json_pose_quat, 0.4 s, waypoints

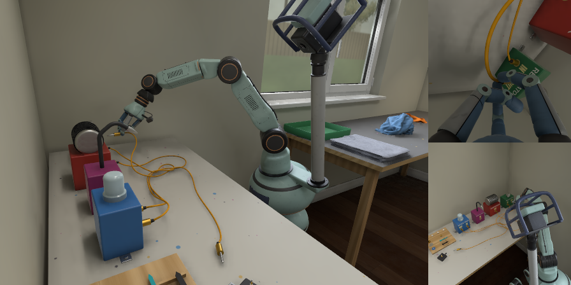R 604 -290 902, 57 1 -82, 82 1 57, 15, tips 0 28 102, 9 -1 141, -10 0 141. Base. Camera 833 855 1243, -50 -81 -32, -86 51 4
{"arm": {"position": [0.604, -0.290, 0.902], "rotation": [0.210, 0.669, 0.680, 0.214], "gripper": 0.015, "thumb": [0.000, 0.028, 0.102], "index": [0.009, -0.001, 0.141], "middle": [-0.010, 0.000, 0.141]}, "base": [0.000, 0.000, 0.000]}

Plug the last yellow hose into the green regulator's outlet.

{"arm": {"position": [0.614, -0.329, 0.904], "rotation": [0.223, 0.692, 0.655, 0.207], "gripper": 0.020, "thumb": [0.000, 0.029, 0.102], "index": [-0.013, -0.002, 0.128], "middle": [0.012, -0.003, 0.128]}}
